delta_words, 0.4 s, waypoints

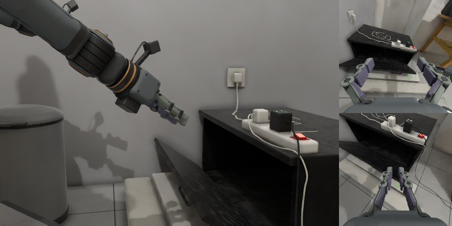R 13 113 647, 64 57 52, 65 -3 -76, 16. L -180 -48 919, 96 28 8, 16 -28 -95, 106. Camera 527, 0 16 99, 100 0 0

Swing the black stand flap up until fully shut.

R left 2 down 76 away 35 tipnear 2 cw 5 tipleft 6 close 16 L right 0 tipaway 0
